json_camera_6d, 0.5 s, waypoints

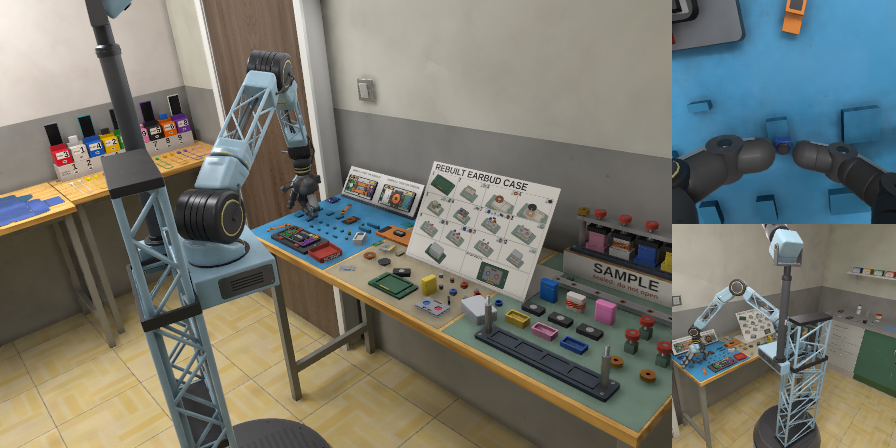R -103 -33 2155, 12 91 40, -47 -31 83, 13, tips 0 -19 158, 30 123 159, 0 17 160, -30 120 161. Camera 851, -12 -91 -41
{"arm": {"position": [-0.103, -0.033, 2.155], "rotation": [-0.877, 0.286, -0.386, -0.465, -0.307, 0.830], "gripper": 0.013, "thumb": [0.000, -0.019, 0.158], "index": [0.030, 0.123, 0.159], "middle": [0.000, 0.017, 0.160], "ring": [-0.030, 0.120, 0.161]}}

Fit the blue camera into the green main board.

{"arm": {"position": [-0.102, -0.032, 2.155], "rotation": [-0.878, 0.286, -0.384, -0.464, -0.307, 0.831], "gripper": 0.002, "thumb": [0.000, -0.014, 0.158], "index": [0.030, 0.125, 0.157], "middle": [0.000, 0.011, 0.160], "ring": [-0.030, 0.125, 0.157]}}
